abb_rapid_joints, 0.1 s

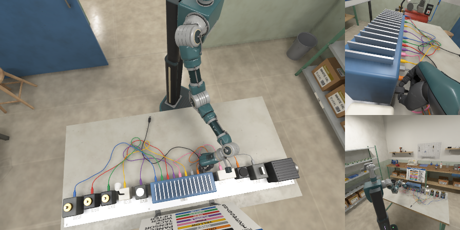R joints 27 17 29 63 -42 -95 126, 437 -584 55, 18 -36 -91, -90 -43 0, 5, tips 8 33 123, 16 61 126, 7 45 63, -10 43 56, -22 42 51. Torso joints 806. Base. Camera 329 -774 1142, -19 34 -92, 86 51 1
MoveAbsJ [26.9,17.3,29.1,62.5,-42.4,-94.5,125.6], vmax, fine, tool0;
g_MoveTo 5.0;
Set_thumb [8.1,32.8,123.2];
Set_index [15.9,61.0,126.2];
Set_middle [6.8,44.6,62.6];
Set_ring [-10.3,43.3,55.8];
Set_little [-22.0,41.6,50.9];
Set_torso [806.3];
Set_base [0.0,0.0,0.0];

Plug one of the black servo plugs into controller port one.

MoveAbsJ [26.8,17.3,29.1,62.6,-42.4,-94.6,125.6], vmax, fine, tool0;
g_MoveTo 9.5;
Set_thumb [9.1,28.8,123.2];
Set_index [14.9,66.0,125.2];
Set_middle [6.8,44.6,64.6];
Set_ring [-10.3,42.3,56.8];
Set_little [-21.5,41.3,51.4];
Set_base [-0.1,0.1,0.0];
